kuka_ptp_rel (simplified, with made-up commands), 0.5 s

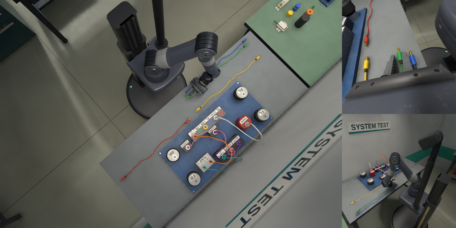R joints -41 49 110 -40 70 -16, 322 45 15, -2 -82 -57, -100 2 -1, 20. Torso joints 500. Base. Camera 466 -250 1370, -10 10 -99, 68 73 0

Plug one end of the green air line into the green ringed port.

PTP_REL {A1 -0.22, A2 -0.04, A3 0.29, A4 -0.26, A5 -0.23, A6 0.40}
GRIP(0.0)
